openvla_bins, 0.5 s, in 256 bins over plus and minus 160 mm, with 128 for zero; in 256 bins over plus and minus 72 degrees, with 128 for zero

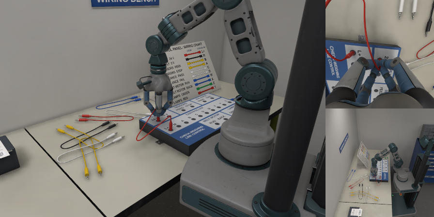R -18 12 983, -1 91 41, -8 -41 91, 3, tips 0 -10 157, 11 0 158, 0 11 157, -10 0 157. Base. Camera 1317, 0 -91 -41

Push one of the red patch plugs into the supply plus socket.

128 122 126 128 128 128 20 128 117 130 142 128 131 128 139 131 114 128 131 128 128 128
